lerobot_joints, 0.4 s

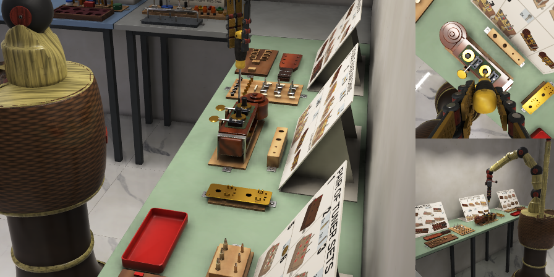R joints 10 6 25 93 0 55 -31, 572 -99 312, 2 0 -100, 35 -94 1, 31. Torso joints 264. Camera 243 -1487 779, 15 87 -47, 98 -17 0
{"j1.pos": 10.5, "j2.pos": 6.4, "j3.pos": 24.6, "j4.pos": 93.0, "j5.pos": 0.0, "j6.pos": 54.9, "j7.pos": -31.1, "grip.pos": 23, "t1.pos": 264.0}

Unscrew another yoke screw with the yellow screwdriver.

{"j1.pos": 11.6, "j2.pos": 5.9, "j3.pos": 24.8, "j4.pos": 93.3, "j5.pos": -0.2, "j6.pos": 54.8, "j7.pos": 21.7, "grip.pos": 16, "t1.pos": 264.0}
